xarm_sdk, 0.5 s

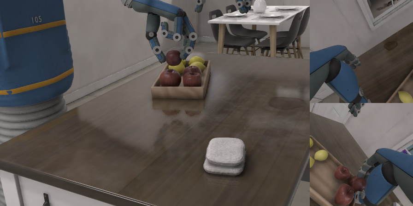R 763 10 142, 21 -12 -97, 89 43 14, 47, tips 26 37 198, 42 110 200, 11 110 199, -19 68 91. L 813 326 261, 0 0 -100, -100 0 0, 154, tips 27 17 196, 37 -167 198, 7 -168 200, -22 -169 194. Camera 1364 -1111 429, -49 80 -34, 86 50 -6
right.set_servo_cartesian([763.3, 10.4, 141.6, 172.1, 11.3, 114.4])
right.set_gripper_position(258)
right.move_thumb(26.4, 37.4, 197.7)
right.move_index(41.8, 110.0, 199.6)
right.move_middle(11.0, 110.0, 199.3)
right.move_ring(-18.5, 68.3, 90.5)
left.set_servo_cartesian([812.8, 326.4, 260.6, 179.8, 0.0, -90.0])
left.set_gripper_position(850)
left.move_thumb(26.5, 17.3, 196.4)
left.move_index(37.1, -167.1, 198.5)
left.move_middle(7.1, -167.7, 199.6)
left.move_ring(-22.0, -168.5, 193.7)

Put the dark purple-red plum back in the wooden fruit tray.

right.set_servo_cartesian([760.1, 37.4, 141.9, 172.7, 8.7, 112.5])
right.set_gripper_position(178)
right.move_thumb(28.4, 47.4, 196.7)
right.move_index(40.9, 104.2, 198.5)
right.move_middle(10.9, 106.8, 198.3)
right.move_ring(-18.5, 68.8, 90.1)
left.set_servo_cartesian([813.0, 325.5, 260.8, 179.9, 0.0, -90.0])
